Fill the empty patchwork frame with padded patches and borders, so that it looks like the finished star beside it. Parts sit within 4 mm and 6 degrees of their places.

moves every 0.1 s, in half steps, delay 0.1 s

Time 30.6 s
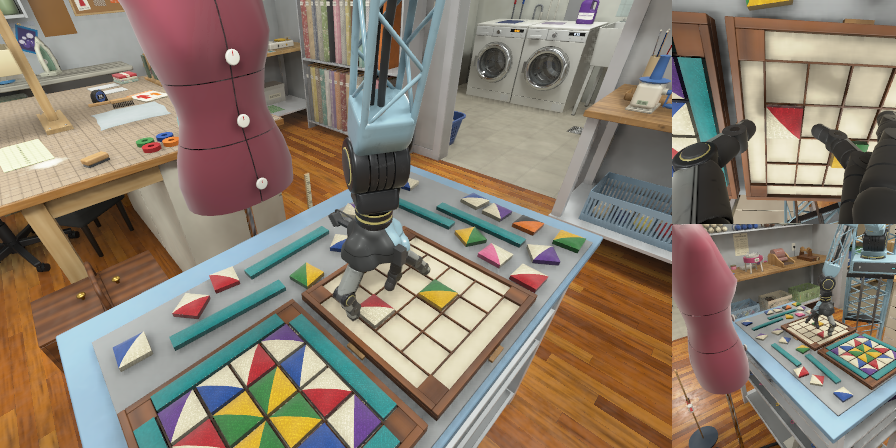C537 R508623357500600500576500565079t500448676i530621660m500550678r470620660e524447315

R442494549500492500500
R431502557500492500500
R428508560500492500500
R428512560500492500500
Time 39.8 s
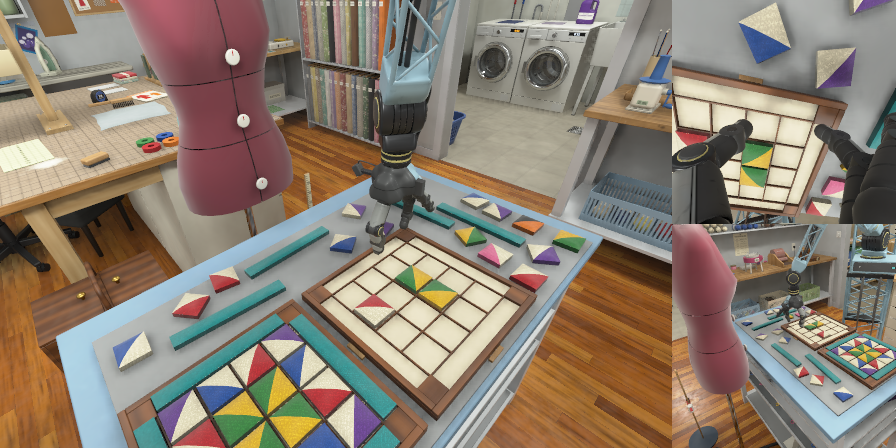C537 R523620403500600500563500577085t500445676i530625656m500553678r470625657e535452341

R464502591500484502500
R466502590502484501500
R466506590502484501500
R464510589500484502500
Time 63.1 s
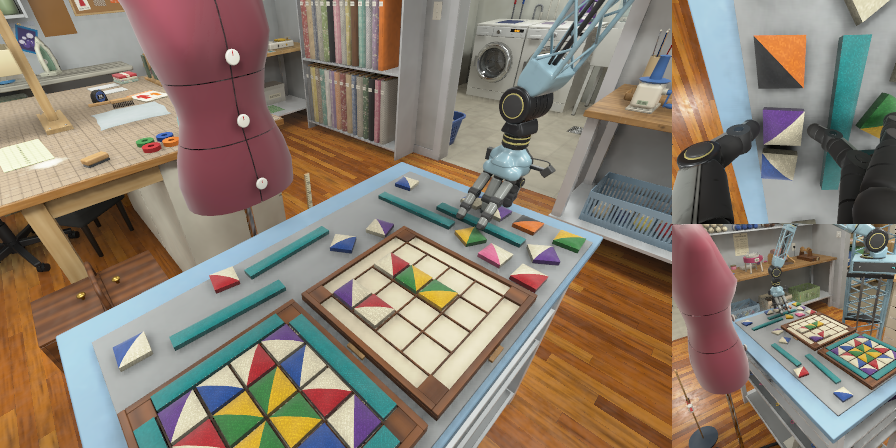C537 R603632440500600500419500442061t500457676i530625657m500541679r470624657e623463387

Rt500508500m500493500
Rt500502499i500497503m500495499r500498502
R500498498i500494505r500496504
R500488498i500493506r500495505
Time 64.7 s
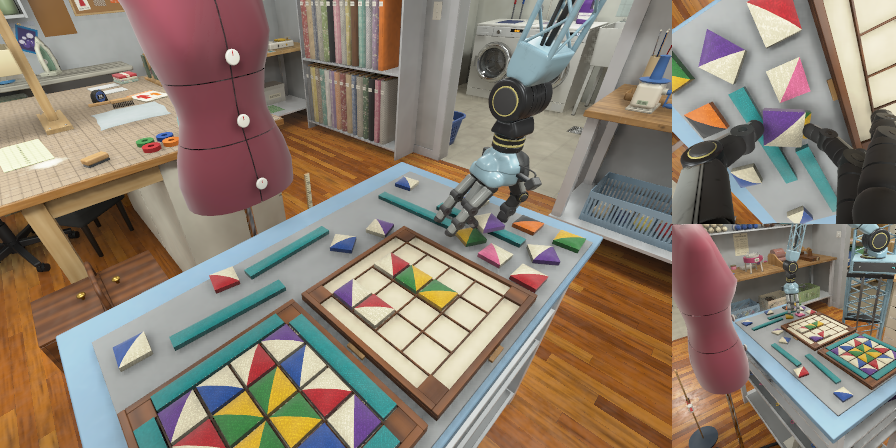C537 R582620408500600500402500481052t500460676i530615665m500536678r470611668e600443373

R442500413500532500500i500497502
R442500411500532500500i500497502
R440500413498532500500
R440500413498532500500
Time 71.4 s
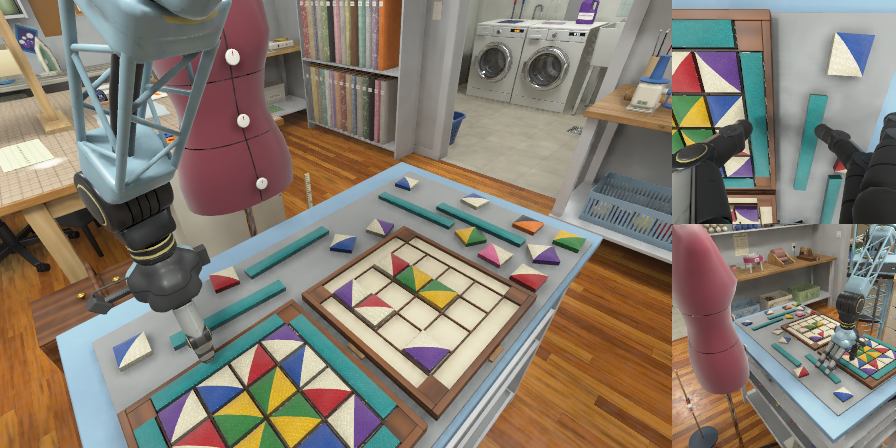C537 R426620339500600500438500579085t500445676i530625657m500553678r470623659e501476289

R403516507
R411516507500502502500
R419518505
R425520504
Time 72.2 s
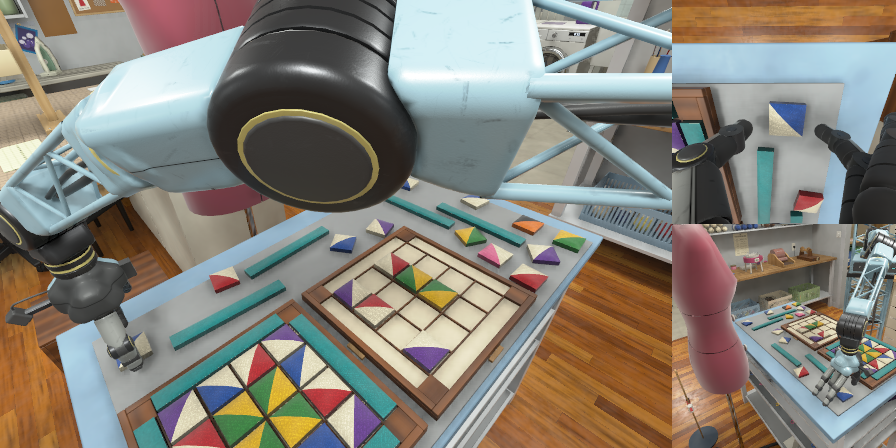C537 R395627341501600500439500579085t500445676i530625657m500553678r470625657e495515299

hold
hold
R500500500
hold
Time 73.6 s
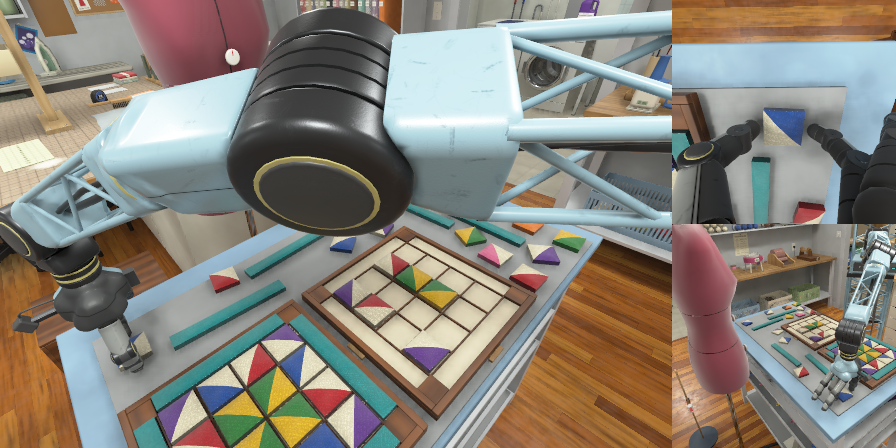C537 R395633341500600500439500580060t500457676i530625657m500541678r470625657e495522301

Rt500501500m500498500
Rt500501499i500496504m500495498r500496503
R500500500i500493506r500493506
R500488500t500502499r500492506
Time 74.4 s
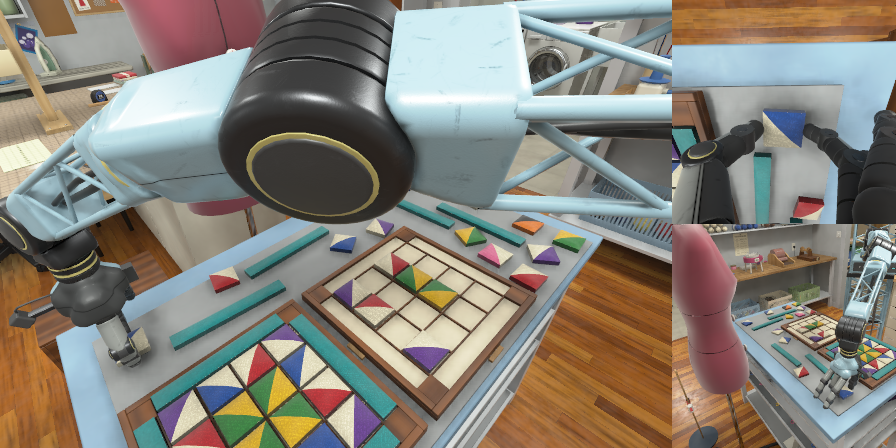C537 R395629342500600500440500580052t500460676i530617664m500536678r470614665e495517300

R556468503502518500500
R574476507502522500500r500498501
R584482507500522498500
R595486508500524498500
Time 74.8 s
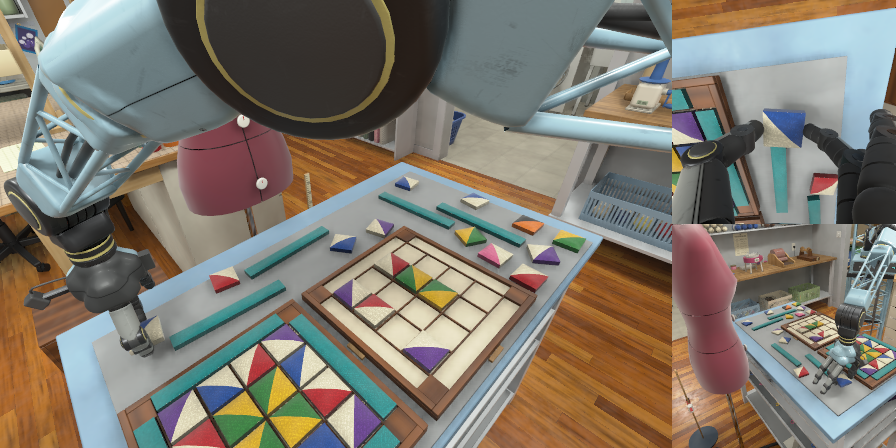C537 R406622342499600500450499587052t500460676i530614666m500536678r470611667e496497293

R600490507500526498500
R607494507500528498500
R610498511501528498500e523434482
R610498511501530498500e521442485
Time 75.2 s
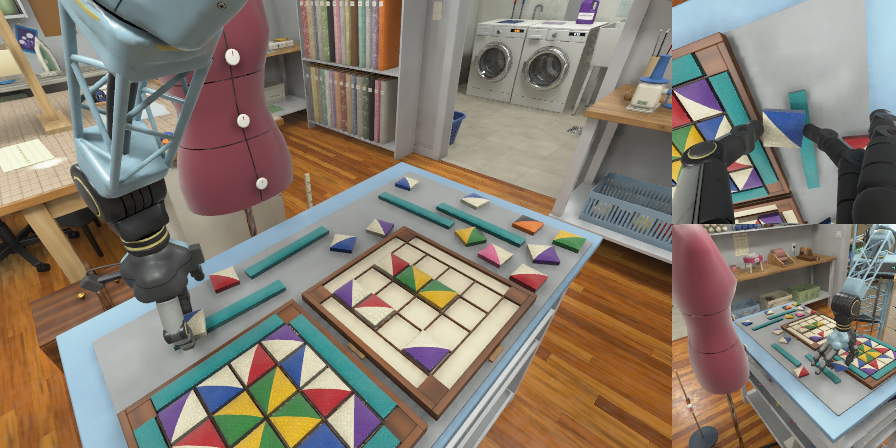C537 R427620344499600500467500594052t500460676i530614666m500536678r470610668e500479289

R609498509500528498500e522446491
R609498509500528498500e522448499
R610500511500528498500e524452505
R609500509500528498500
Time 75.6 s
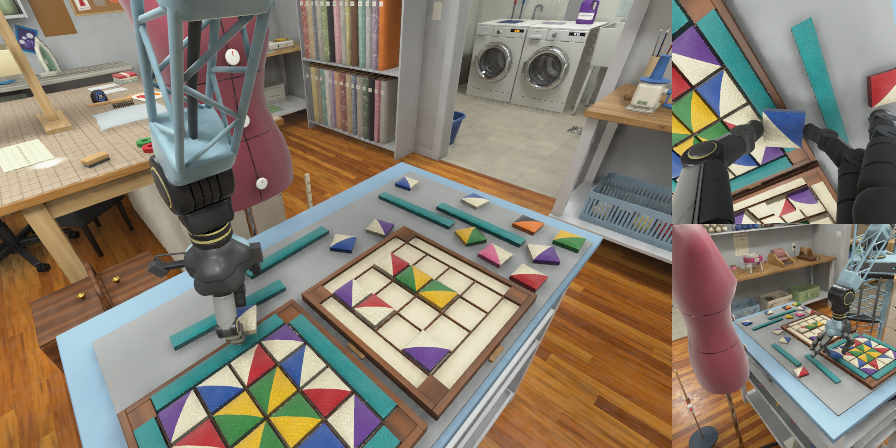C537 R451620346499600500488499599052t500460676i530614666m500536678r470610668e505466288

R609500509500528498500
R610500511501528498500
R610500511501528498500
R607500509500528498500
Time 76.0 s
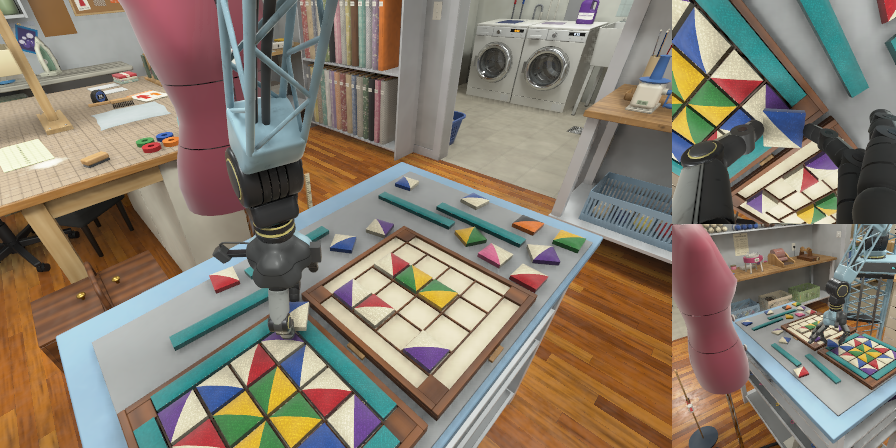C537 R474620347500600501509499600052t500460676i530614666m500536678r470610668e511456291

R607500509500530498500
R610500511500528498500
R610500511500528500500e531470542
R610500511500528500500e534472549
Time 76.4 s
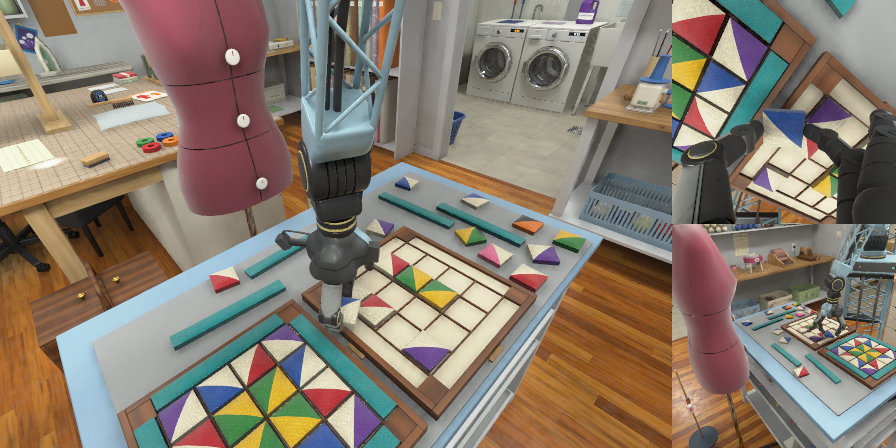C537 R497620349500600501530499595052t500460676i530614666m500536678r470610668e518448299

R609500509500528498500e539472559
R609500509500528498500e547472567
R611500510500528498500e547476569
R607500509500528498500e541484560
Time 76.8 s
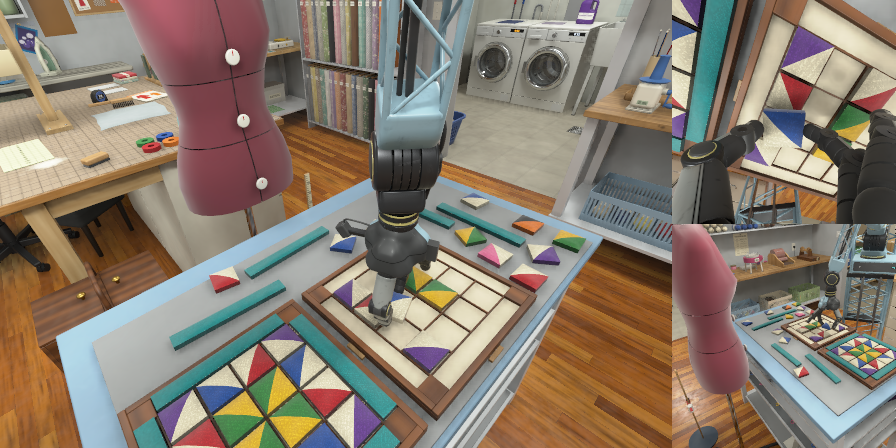C537 R520620351500600501549499587052t500460676i530614666m500536678r470610668e527442312

R601502509500528498500e530492546
R592508507500526500500e517502535
R582514507500524500500e511510536
R569518506500522500500
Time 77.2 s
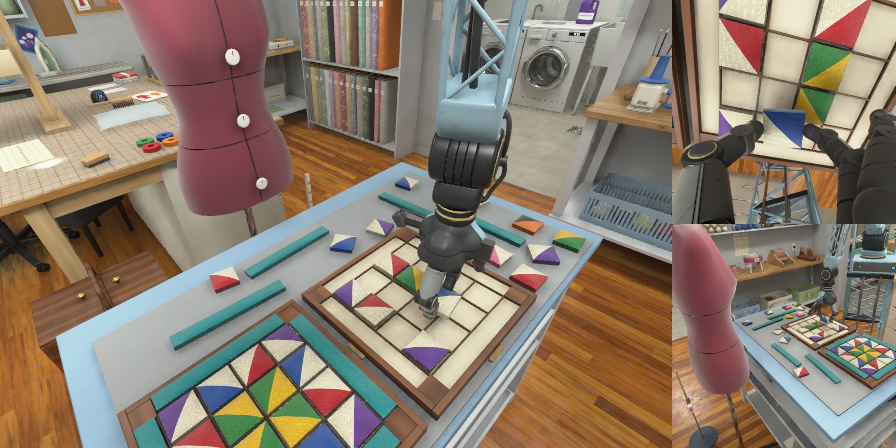C537 R542621352501600501566499575052t500460676i530614666m500536678r470610668e535439323

R548518505500516498500
R529514501500510498500
R512508499502506500500
hold
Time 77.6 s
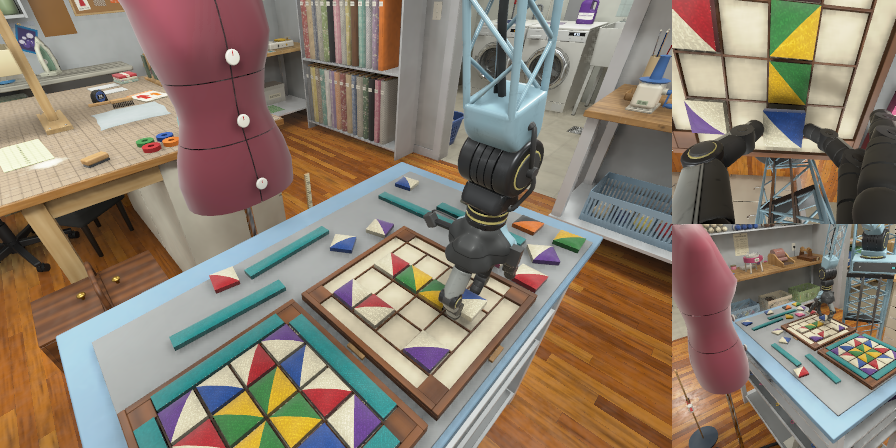C537 R553624353501600501575499567052t500460676i530614666m500536678r470610668e534443328

hold
hold
hold
R500500500
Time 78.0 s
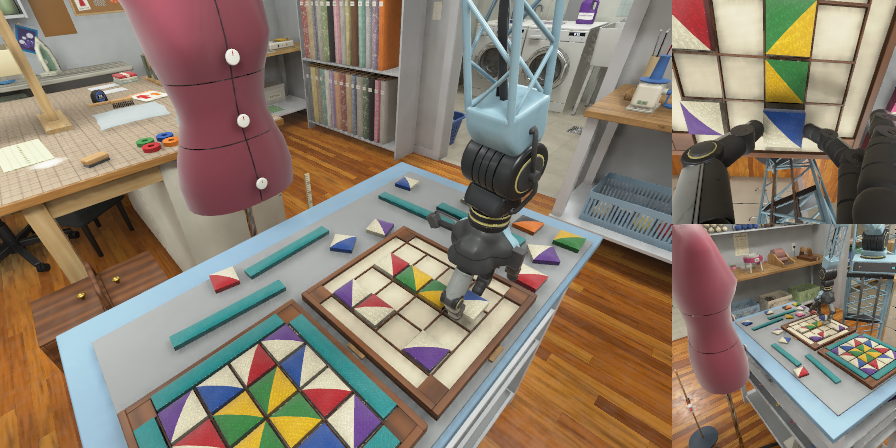C537 R553624353501600502575498566052t500460676i530614666m500536678r470610668e533444327

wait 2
R500502500
R500508502498502500500
R500516502
R502520501
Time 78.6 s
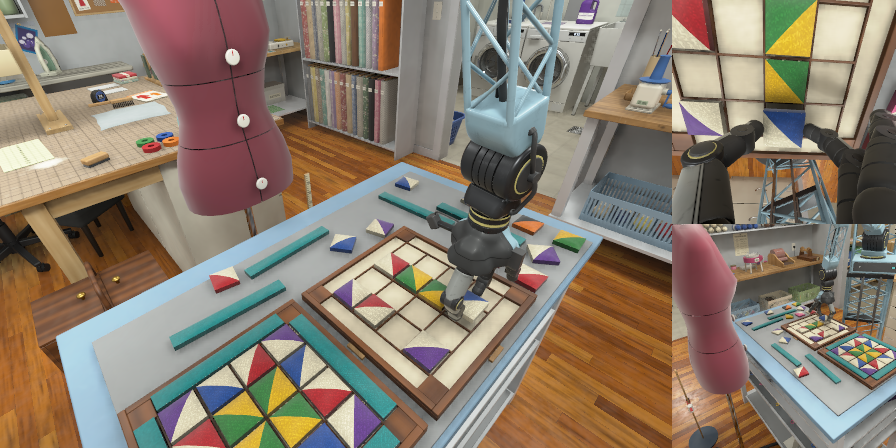C537 R553625353501600501576498565052t500460676i530614666m500536678r470610668e533445328

R500518500
R500514500
R500510500
hold
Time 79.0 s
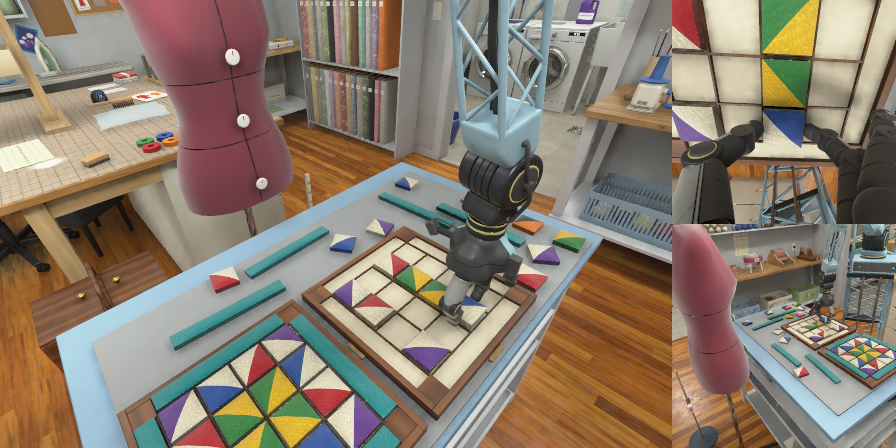C537 R554629354501600501576499565052t500460676i530614666m500536678r470610668e529449329

hold
R502500500
hold
hold
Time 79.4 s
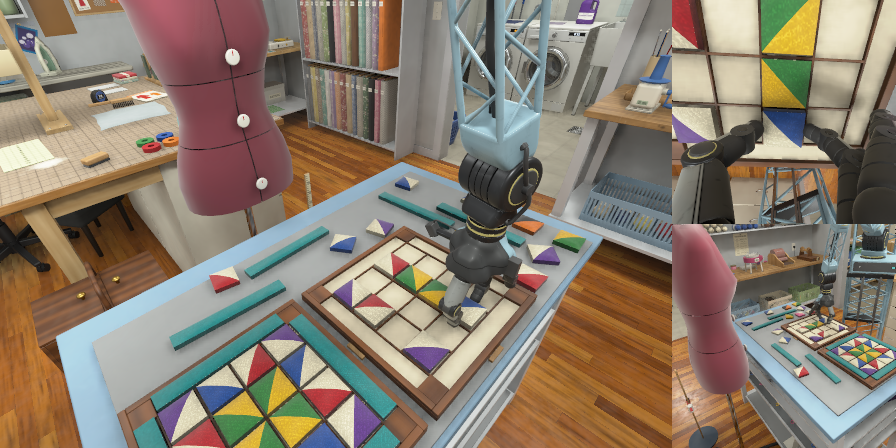C537 R554630354501600501576499565052t500460676i530614666m500536678r470610668e528450328

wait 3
Rt500502500m500498500
R500502500t500499500m500499500
Rm500501500
Rt500499500
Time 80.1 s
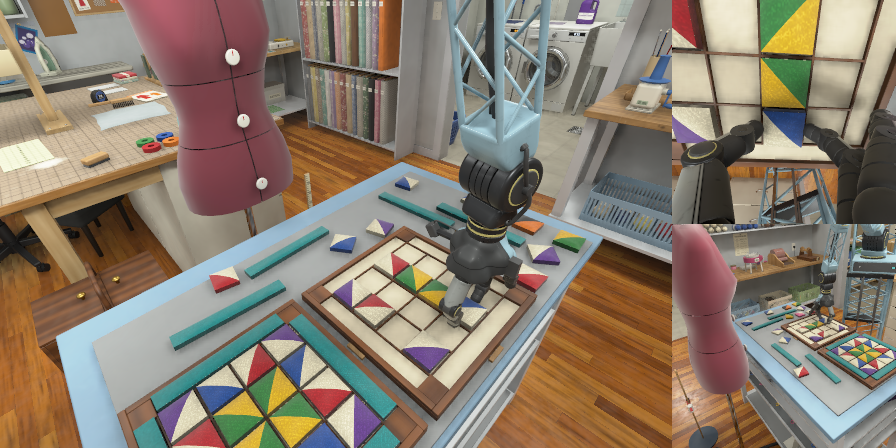C537 R554630354501600501576499565053t500460676i530614666m500536678r470610668e528450328

Rt500499500m500501500
Rt500498500m500502500
Rt500495500i500501500m500505500r500501499
Rt500492500i500505496m500509500r500508495
Rt500489500i500507494m500511500r500509494
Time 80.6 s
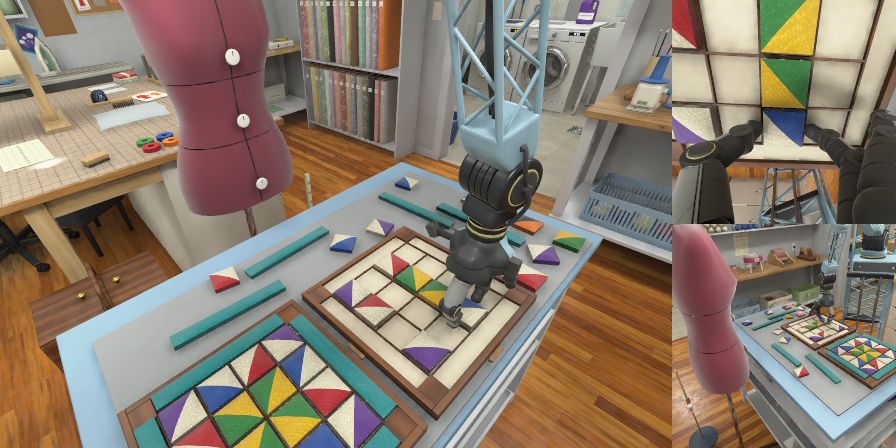C537 R554630354501600501576499565058t500458676i530615665m500539678r470610667e528450328

Rt500489500i500505496m500511500r500509493
Ri500505496m500508500r500507494
Ri500505496r500506495
Ri500505495
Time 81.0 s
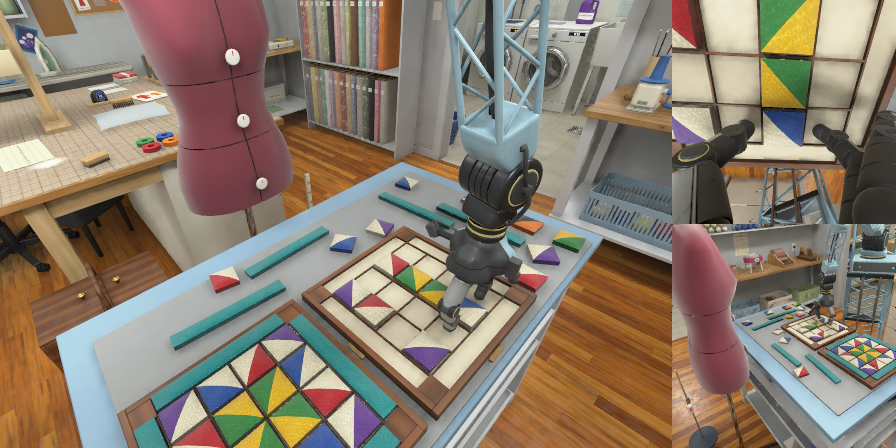C537 R554630354501600501576499565081t500447676i530619662m500551678r470620660e528450328

hold
Ri500504496
Ri500503497
Ri500503497
R500498500
R500490500i500503497
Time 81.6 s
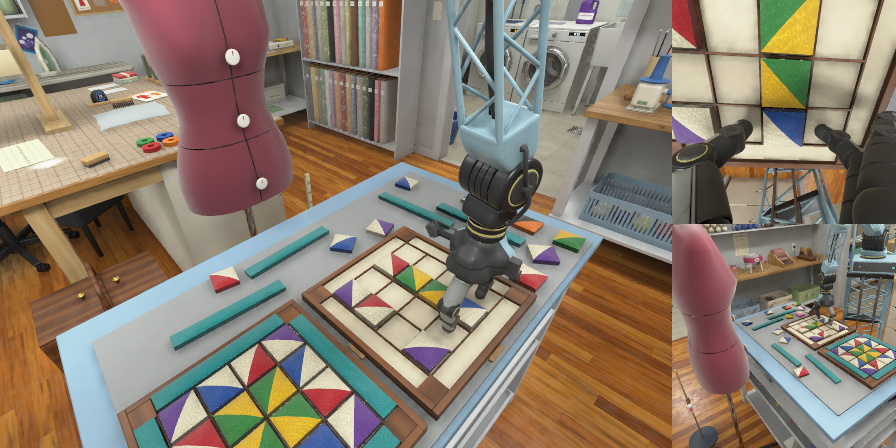C537 R554630354501600501576499565085t500445676i530620662m500553678r470624657e528450328

R500478500i500503497
R499468502i500503497
R496462509i500503497
R490466525500498500500e547460516
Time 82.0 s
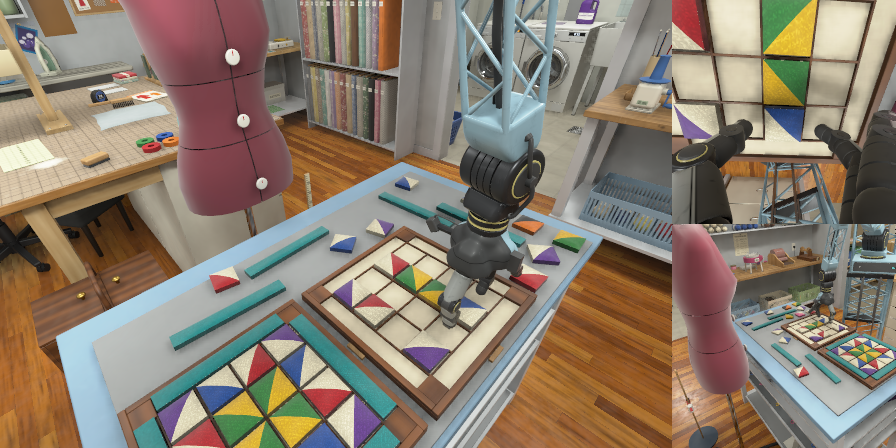C537 R553626354501600501576499565085t500445676i530617664m500553678r470624657e532445329

R482476543500494500500i500505496e516482498
R475486557500492500500e494500491
R466492572500492500500i500505496e477518489
R463496585500492500500i500505496e467530491
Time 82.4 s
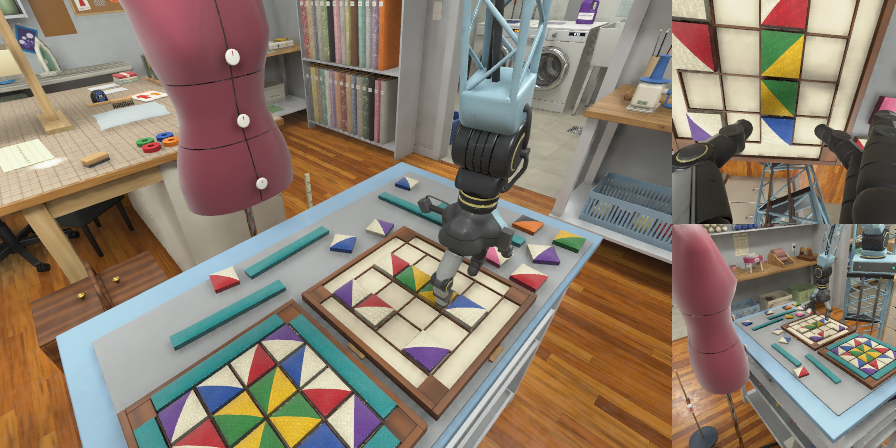C537 R550620362501600501573499568085t500445676i530619662m500553678r470624657e537441329

R460500592500490500500i500504496
R458502592500490500500
R458500592500490500500i500504496
R460500592500490500500
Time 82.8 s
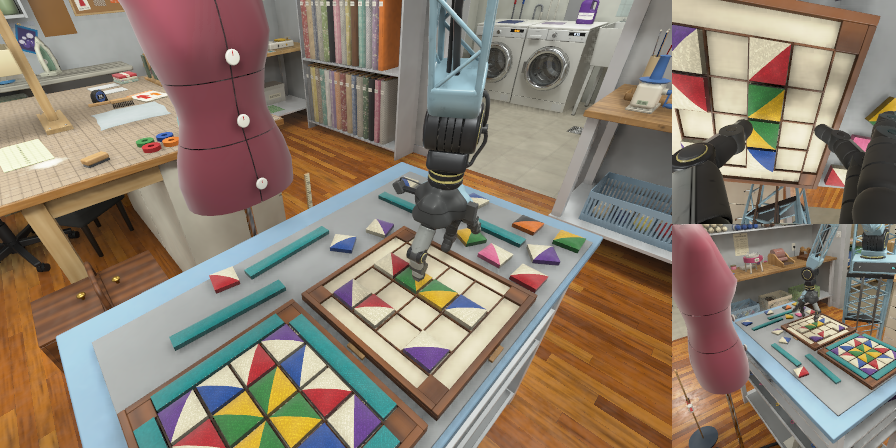C537 R542620381501600500569499573085t500445676i530621660m500553678r470624657e530448328

R460502592500490502500
R458504592502492501500
R460508592502492501500
R457514588500490502500e485554532
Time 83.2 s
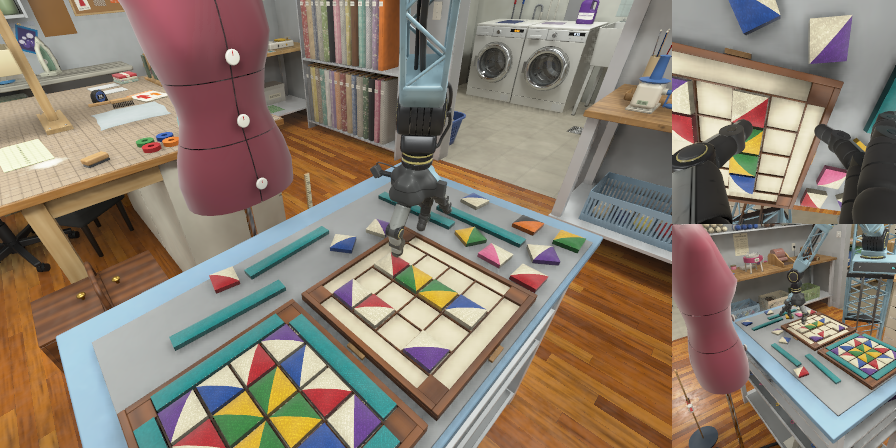C537 R533620401501600500564500577085t500445676i530621660m500553678r470624657e526457333

R459516588500490502500
R462518583500490502500
R470520571502492501500
R476520555502494501500
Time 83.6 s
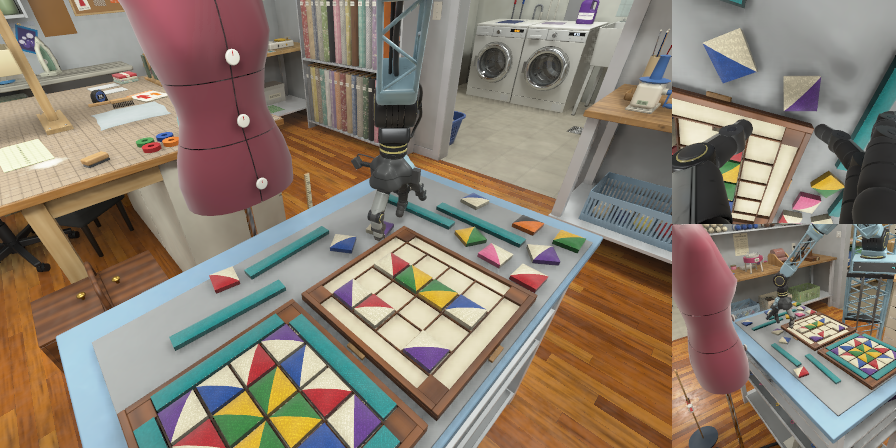C537 R525624419501600499558500582085t500445676i530621660m500553678r470624657e523470340

R484516537500494502500
R491512521
R496506509
R499504502
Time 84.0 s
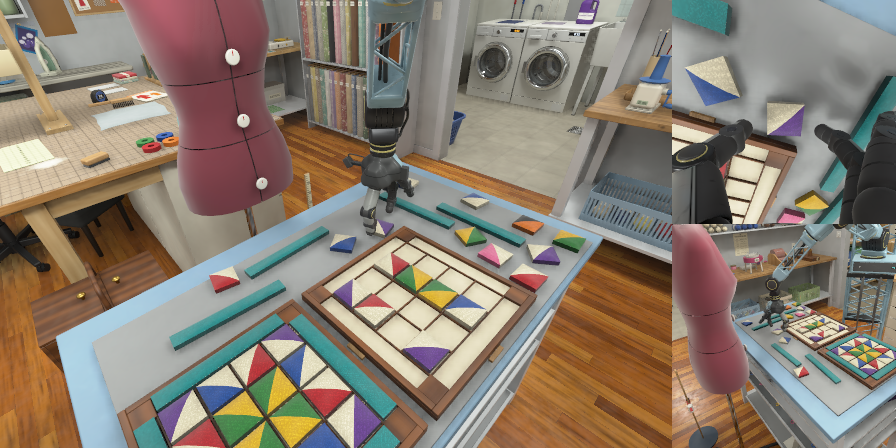C537 R521627428500600499554501584085t500445676i530621660m500553678r470624657e523477346

R498500500502500500500
R500500500
hold
hold
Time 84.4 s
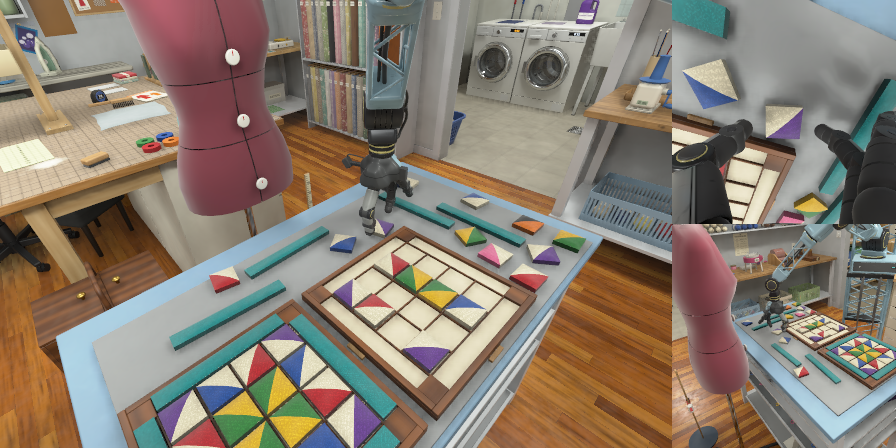C537 R521628428500600500554500584085t500445676i530621660m500553678r470624657e523477346

hold
R502508500t500502500i500503497m500498500
R501516498t500506500m500494500
R501522498t500509500m500491500
R500522500t500511500i500504496m500489500
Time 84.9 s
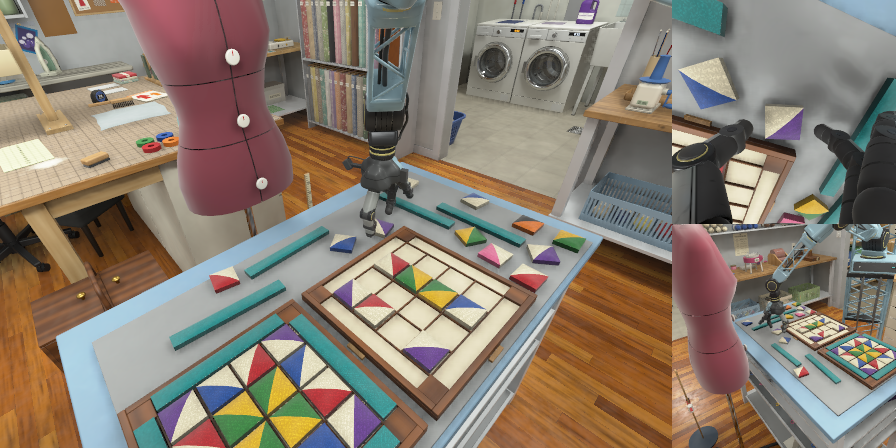C537 R521629428500600500554500584081t500446676i530621661m500551678r470624657e523478346

R500516500t500512500m500489500
R500510500t500512500m500488500
Rt500512500m500488500
R500502500t500512500m500488500
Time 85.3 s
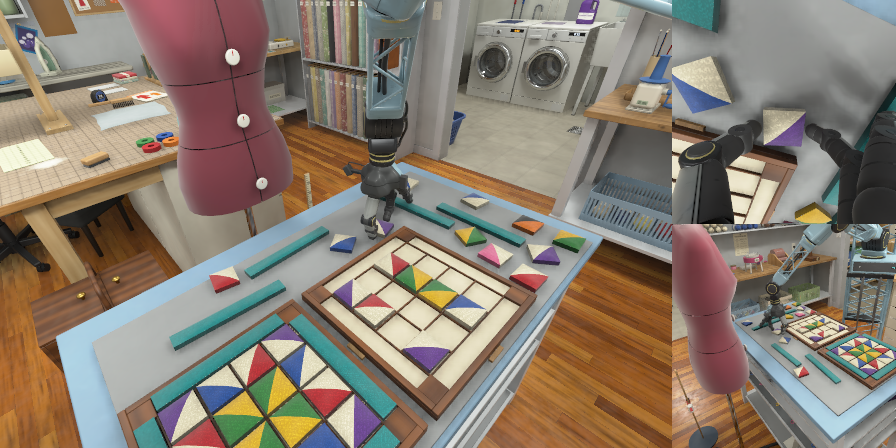C537 R521633428500600500554500584056t500459676i530620661m500538678r470624657e523481347

Rt500502499i500504496m500496499r500499501
R500500500i500501499m500495498r500495504
R500490500i500499500r500493506
R500476500i500499501r500493506
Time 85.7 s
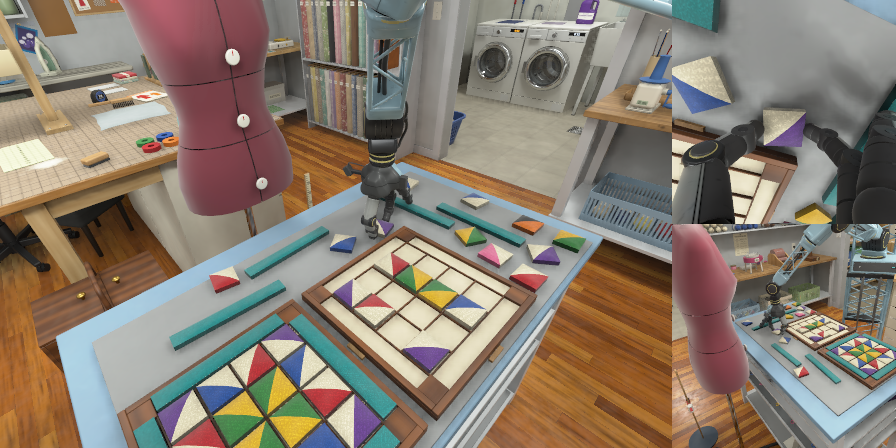C537 R521633428500600500554500584052t500461676i530618663m500536678r470622659e523481347

R501462498500496502500t500503499m500496499r500494505
R502458493500492500500i500502499r500493505
R507462486500482500500e505466485
R507468480500472500500
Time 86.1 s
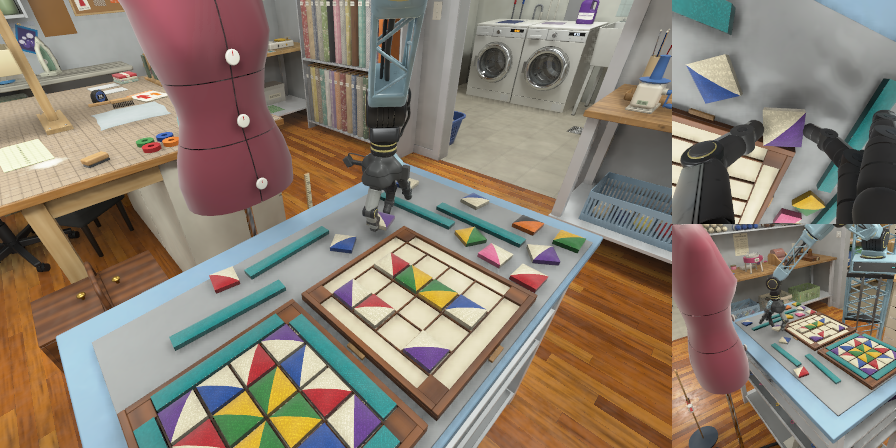C537 R522625427500600500551500586052t500460676i530617664m500536678r470613666e524475346

R512474474500466500500i500499501r500498501
R514480472500464498500
R515488468500464498500
R512494466500464500500
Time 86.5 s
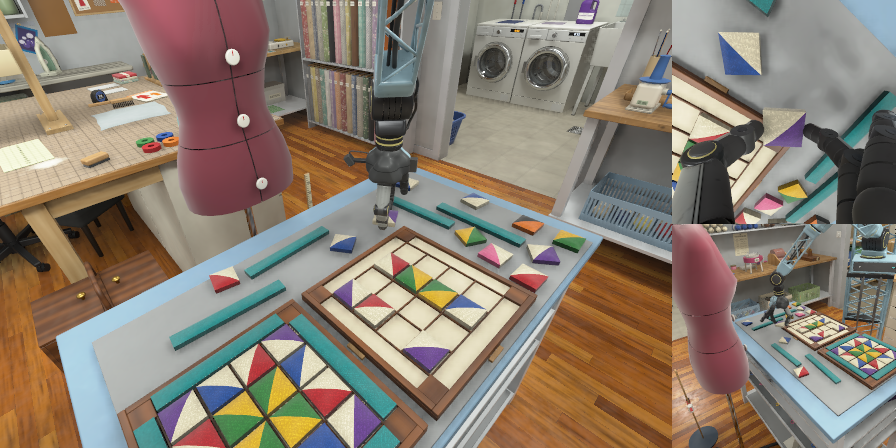C537 R524621422500600501527499596052t500460676i530616664m500536678r470611667e526467343

R517496467500464500500
R515498468500462500500
R515500468500462498500
R515500468500464498500
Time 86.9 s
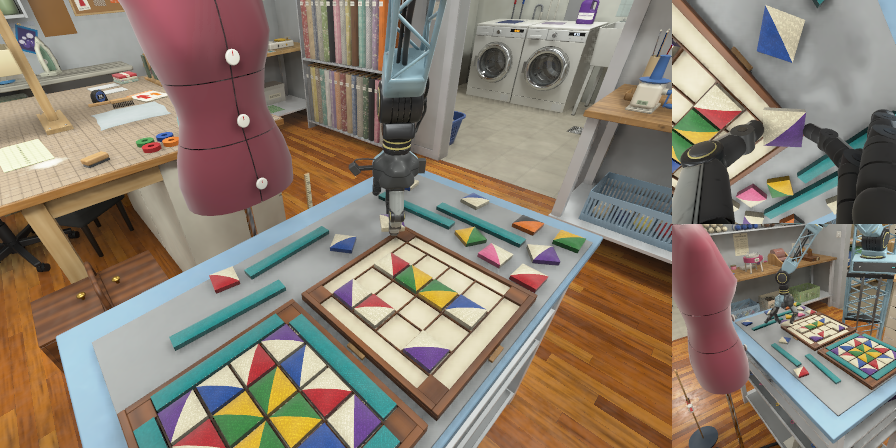C537 R527620415500600501500499600052t500460676i530616665m500536678r470610667e531460343

R515500468498464500500
R515498468498462500500
R515500468500462500500
R513500468500464500500e521478501
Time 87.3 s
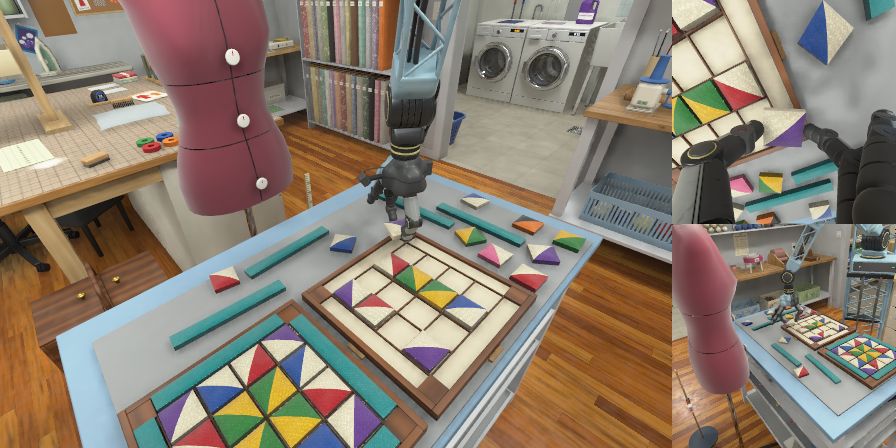C537 R530620408500600501472499596052t500460676i530616665m500536678r470610667e536454344

R515502468500464500500e519482504
R515504470500464500500
R512512474500466500500
R509518479500470500500
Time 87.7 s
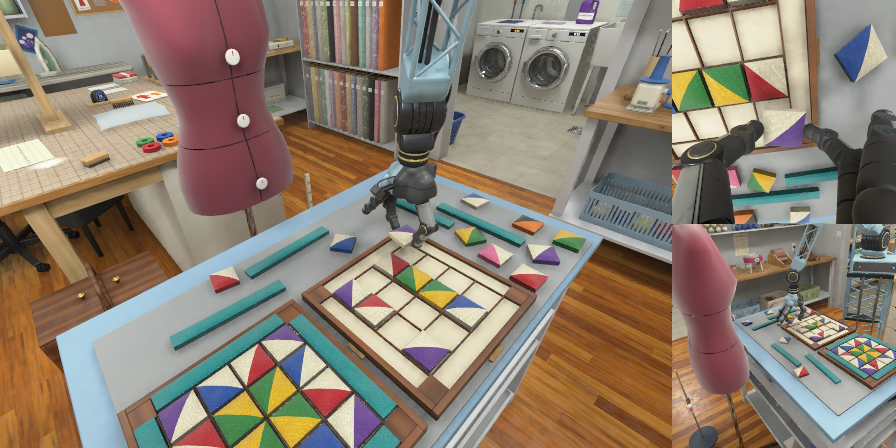C537 R533621401499600501447499585052t500460676i530616665m500536678r470610667e541450345

R507518486500478500500
R504512491500486500500
R503508495500492500500
hold
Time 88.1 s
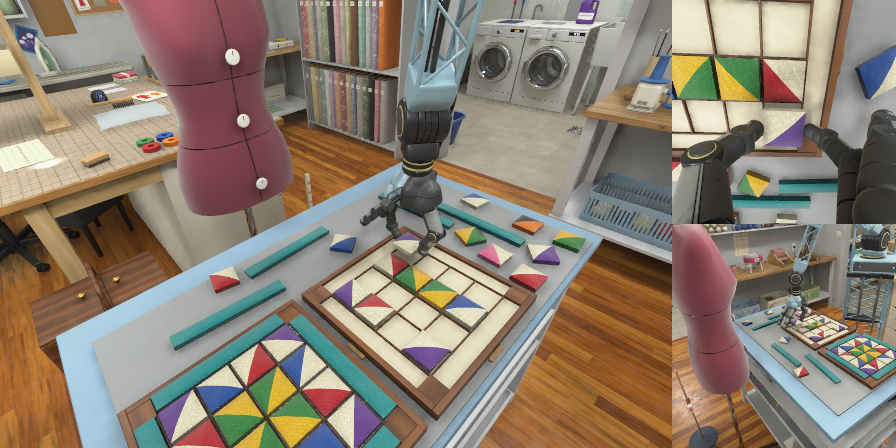C537 R534624398499600501435498576052t500460676i530616665m500536678r470610667e543450348

hold
R500500500
hold
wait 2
R502508500500498502500
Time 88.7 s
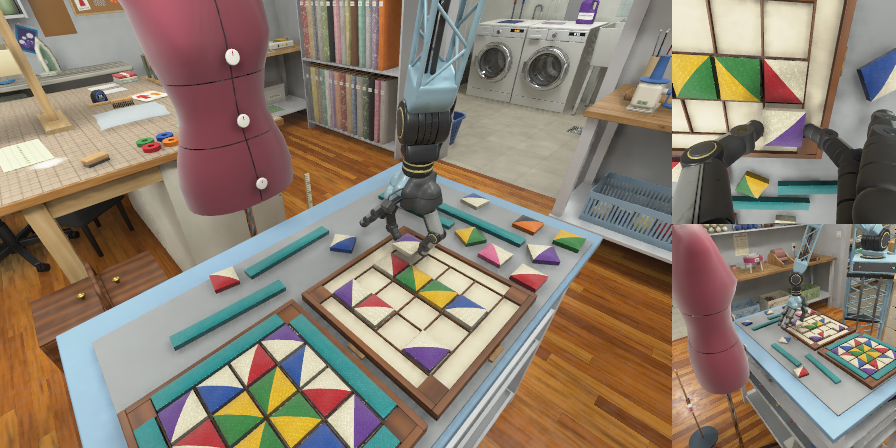C537 R534624398499600501435498576052t500460676i530616665m500536678r470610667e544451349

R502516501
R504520501
R500520500
R500516498
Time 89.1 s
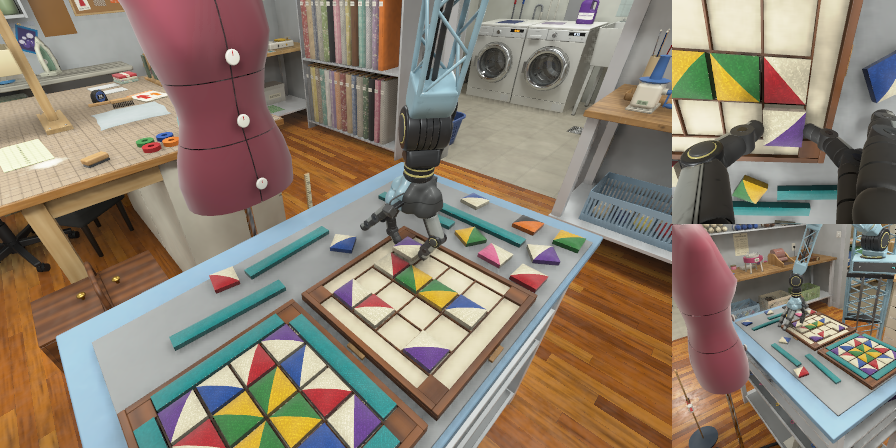C537 R535628399498600501434498575052t500460676i530616665m500536678r470611667e545452351

R500510500
hold
R500502500
hold
hold
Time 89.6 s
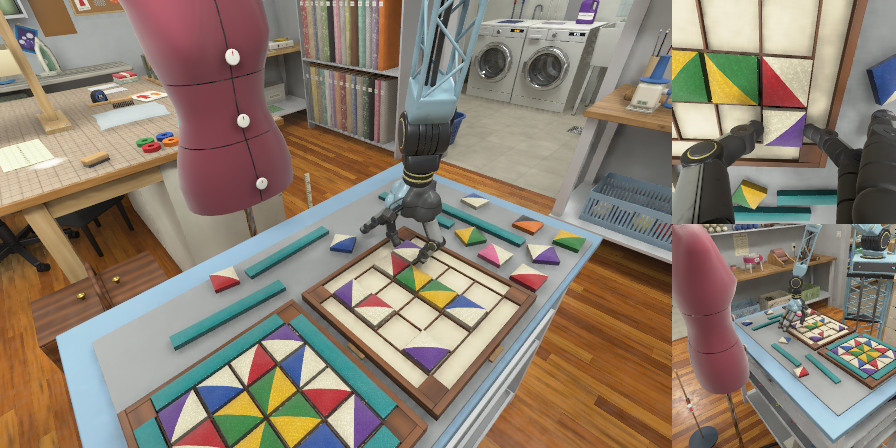C537 R535630399498600501434498575052t500460676i530616665m500536678r470611667e544454353

Rt500502500i500501499m500497500
R502502500t500501500i500501500m500499500
Rt500499500m500501500
hold
R500498500t500499500i500501500m500501500
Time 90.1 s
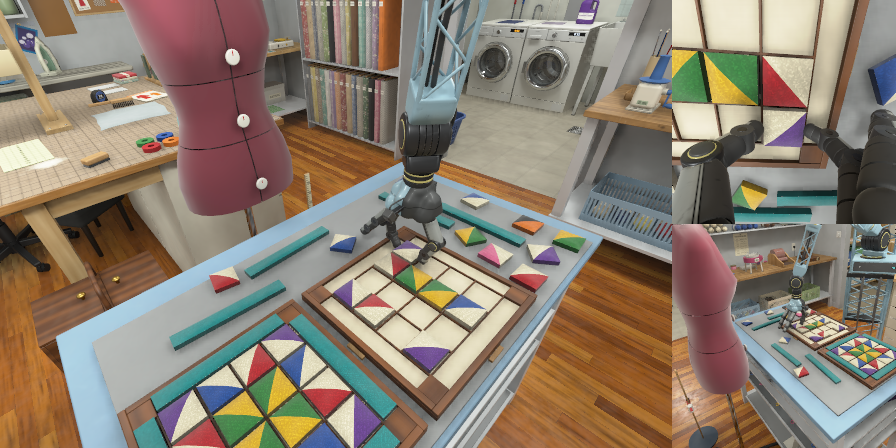C537 R535630399498600501434498575054t500460676i530615665m500537678r470611667e545454353

R500494500t500498500
R500484500t500496500m500503500
R500474500t500493500i500502499m500507500r500505497
R505466505t500490500i500506495m500510500r500509494
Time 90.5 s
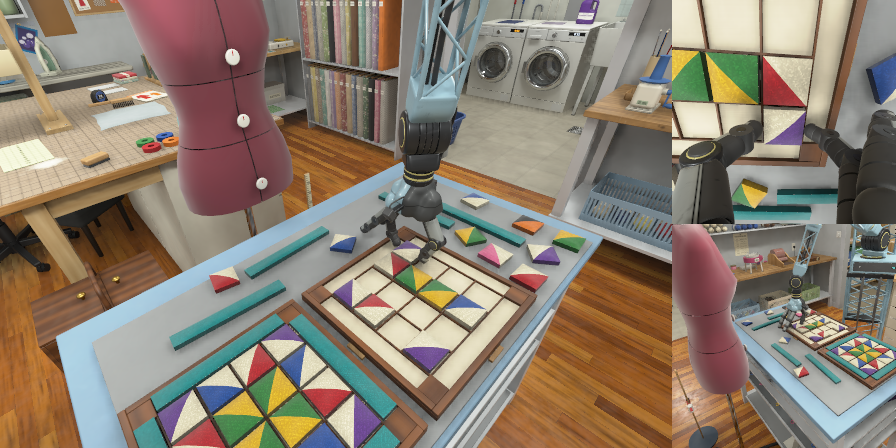C537 R535629399498600501434498575057t500458676i530616665m500538678r470611667e545453353

R511462514t500489500i500507494m500512500r500510492
R527466528500502500500t500491500i500506495m500510500r500508493
R543476543500504498500i500504496m500506500r500506495
R559488558500506498500e524504525
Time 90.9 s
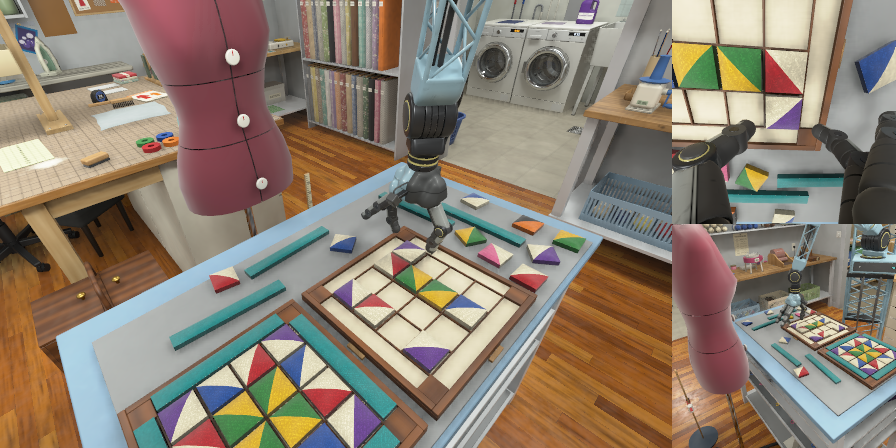C537 R538621401498600502434498575080t500448676i530622659m500551678r470620660e548448351

R567498566i500501499e532512538
R570502570500504500500
R571500572500506500500
R571500572500506500500i500504496
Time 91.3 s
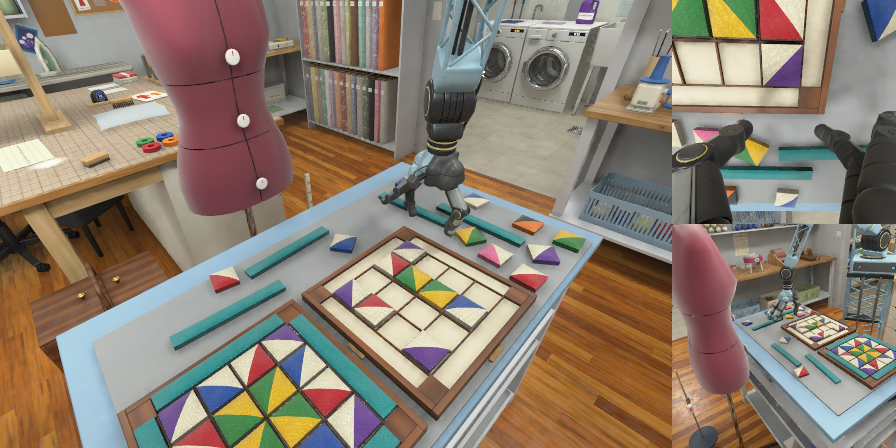C537 R551620415499600501437498578084t500445676i530621660m500553678r470624657e554450358

R571500572500504500500
R572500569500504500500
R572502569500506500500i500504496
R570508570500506498500
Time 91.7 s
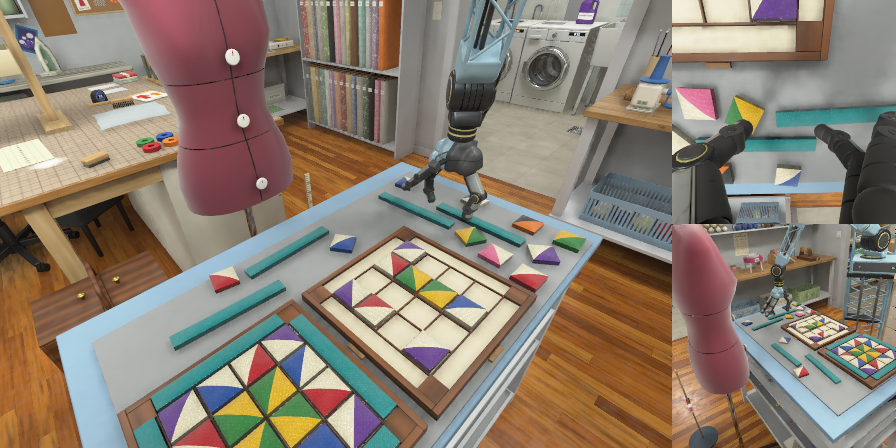C537 R566620430499600501440499580084t500445676i530622660m500553678r470624657e564453367

R571512572500506498500e530536540
R568514570e532538540
R565518565500504500500e536540541
R559520556500504500500e533538535
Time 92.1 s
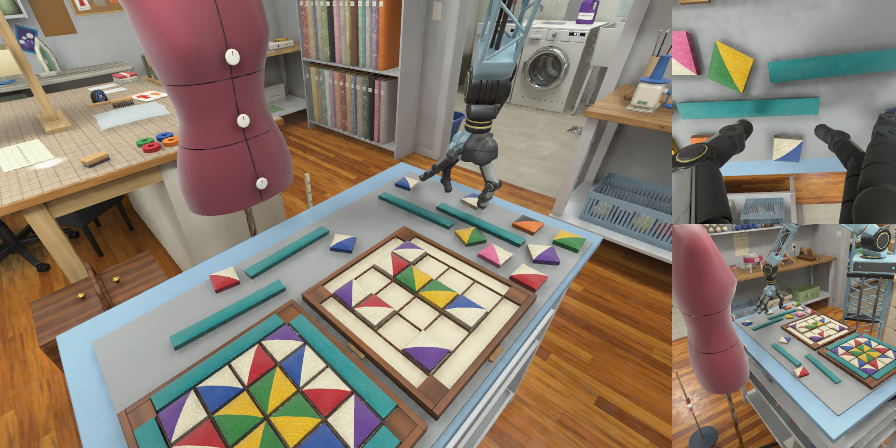C537 R581622444500600500443500582084t500445676i530622660m500553678r470624657e571461376

R546520547502504500500
R530516530502504500500
R518512516
R508508508
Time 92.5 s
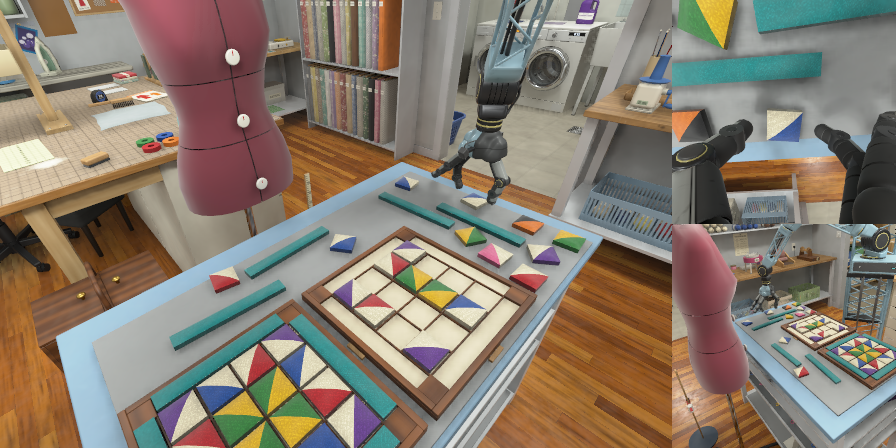C537 R592626454500600500445500584084t500445676i530622660m500553678r470624657e577468382

R503504503
hold
hold
hold
hold
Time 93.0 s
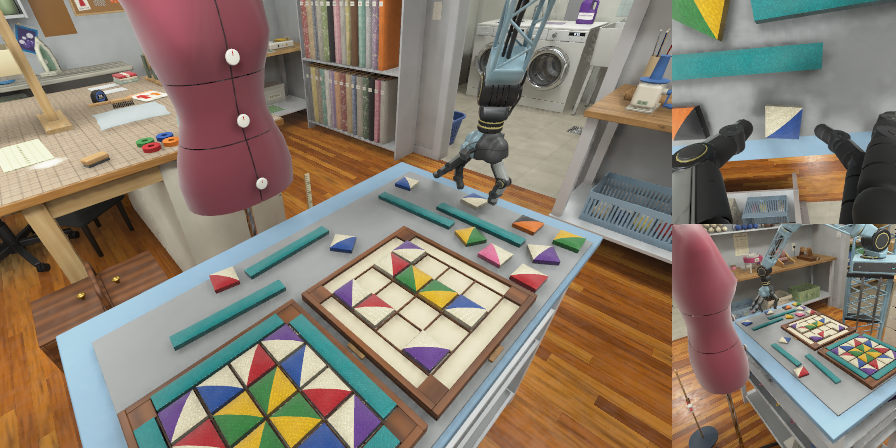C537 R593628455500600500446500584084t500445676i530622660m500553678r470624657e578469383

hold
R502506500500502500500t500504500i500503497m500497500
R502516500t500507500m500493500
R502522500t500510500m500490500
R502524500t500512500m500489500
R502518500t500512500m500489500
